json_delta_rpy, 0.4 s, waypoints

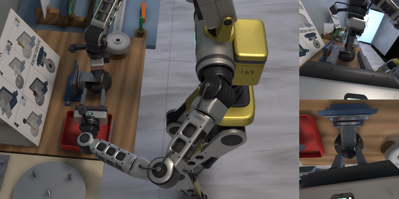R 453 -1 108, 0 0 -100, 14 -99 0, 34. L 457 107 138, -2 -100 0, -100 2 0, 54. Base. Camera 273 1144 1576, -1 -58 -82, -100 -3 3

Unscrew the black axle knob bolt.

{"right": {"position": {"x": 1.9, "y": 0.2, "z": 0.1}, "rotation": {"roll": 0.5, "pitch": -0.4, "yaw": 54.8}, "grip": 0.00}, "left": {"position": {"x": 0.4, "y": 0.2, "z": -0.3}, "rotation": {"roll": 0.0, "pitch": 0.1, "yaw": 0.0}}}
